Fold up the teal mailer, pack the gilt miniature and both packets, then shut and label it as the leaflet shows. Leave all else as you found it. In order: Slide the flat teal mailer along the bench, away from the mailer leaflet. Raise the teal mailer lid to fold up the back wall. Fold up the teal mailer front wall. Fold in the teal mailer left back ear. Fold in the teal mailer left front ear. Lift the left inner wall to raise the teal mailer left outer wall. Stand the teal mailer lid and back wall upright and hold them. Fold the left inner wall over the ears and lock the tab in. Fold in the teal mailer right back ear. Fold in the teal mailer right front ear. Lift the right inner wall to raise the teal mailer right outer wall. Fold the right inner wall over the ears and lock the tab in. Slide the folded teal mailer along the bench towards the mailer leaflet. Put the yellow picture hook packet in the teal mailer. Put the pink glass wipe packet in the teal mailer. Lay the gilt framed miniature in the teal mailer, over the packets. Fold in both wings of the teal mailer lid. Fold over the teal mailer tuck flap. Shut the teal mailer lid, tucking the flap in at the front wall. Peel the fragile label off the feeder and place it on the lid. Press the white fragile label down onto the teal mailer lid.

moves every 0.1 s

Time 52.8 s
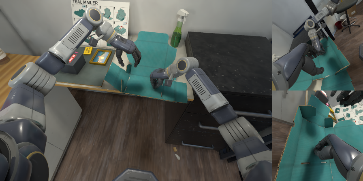C552 R526643364499600502418498557000t515544623i522549625m505547623r488551622l472553609e585609284 L491605367514599498402514515045t515486624i521426625m504426625r487426622l473424609e420578314 E508552

Lt500495500i500502500
Lt500495500i500502500m500501500
Lt501484498i500507499m500504499
L505507502501500505500t500497500i500501500m500501500
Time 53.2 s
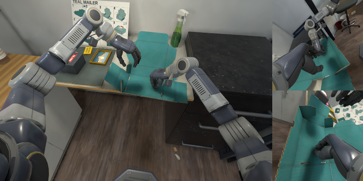C552 R526643364499600502418498557000t515544623i522549625m505547623r488551622l472553609e585609284 L491606367514599498402514515033t515477624i521430625m504428625r487427622l473425609e420578314 E508552

L514518507502501515500i500498500m500499500e521485511
L517529508503501518500t499506501e526488512
L513537506503500512500e518501506
L505542502501500506500
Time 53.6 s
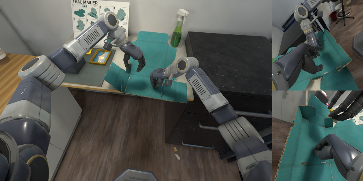C552 R526643364499600502418498557000t515544623i522549625m505547623r488551622l472553609e584609284 L496617370493600501402493516035t515478624i521428625m504428625r487427622l473425609e428575318 E508552

L501543501
L500543500
L500543500
L499537500e503514496
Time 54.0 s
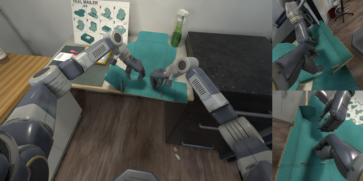C552 R526643364499600502418498557000t515544623i522549625m505547623r488551622l472553609e585609284 L496634370491600501402491516036t515478624i521428625m504428625r487427622l473425609e431584316 E508552

L498524500
L497515500
L497513500
L496514500i500499501
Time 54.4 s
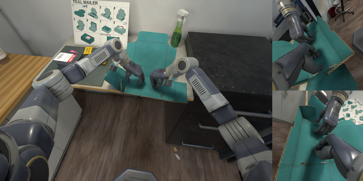C552 R526643365499600502418498557000t515544623i522549625m505547623r488551622l472553609e585609285 L496643371493600501402493516035t515478624i521429624m504429624r487427622l473425609e431587316 E508552

Lm500499501
R501514496 L495513501i500498502
Li500497502m500498502
Lm500497502
